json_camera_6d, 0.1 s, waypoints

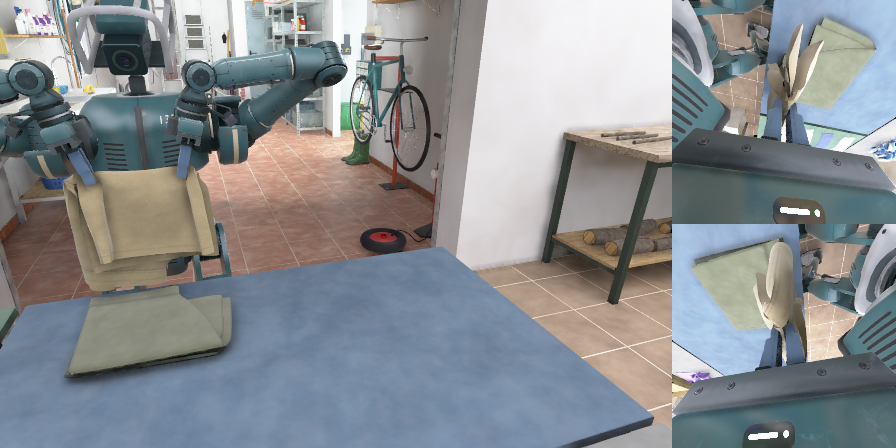R -514 -96 913, 26 85 45, -33 -36 87, 7. L -343 -118 973, -27 92 29, 32 37 -87, 8. Base. Camera 1383, 1 -92 -39
{"right": {"position": [-0.514, -0.096, 0.913], "rotation": [-0.907, 0.379, -0.186, -0.330, -0.362, 0.872], "gripper": 0.007}, "left": {"position": [-0.343, -0.118, 0.973], "rotation": [0.909, 0.142, 0.391, 0.319, 0.366, -0.874], "gripper": 0.008}, "base": [0.000, 0.000, 0.000]}

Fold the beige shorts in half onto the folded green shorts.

{"right": {"position": [-0.514, -0.096, 0.913], "rotation": [-0.903, 0.384, -0.191, -0.336, -0.355, 0.872], "gripper": 0.006}, "left": {"position": [-0.341, -0.118, 0.973], "rotation": [0.907, 0.141, 0.397, 0.328, 0.358, -0.875], "gripper": 0.006}, "base": [0.000, -0.002, 0.000]}
